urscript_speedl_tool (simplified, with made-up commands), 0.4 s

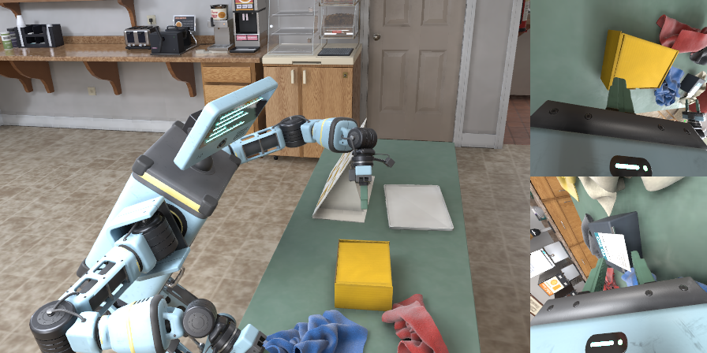R -16 850 869, 75 62 -23, -58 79 20, 43. L 272 765 1486, -2 90 -43, -14 -43 -89, 0. Base. Camera 952, -2 40 92, 100 5 0

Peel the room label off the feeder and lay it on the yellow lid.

right: speedl(in_tool([0.002, -0.007, 0.062, -0.01, 0.00, -0.01]), a=5)
right: rq_move(184)
left: speedl(in_tool([0.000, 0.000, 0.000, 0.00, 0.00, 0.00]), a=5)
left: rq_move(255)
set_base([0.000, 0.000, 0.000])
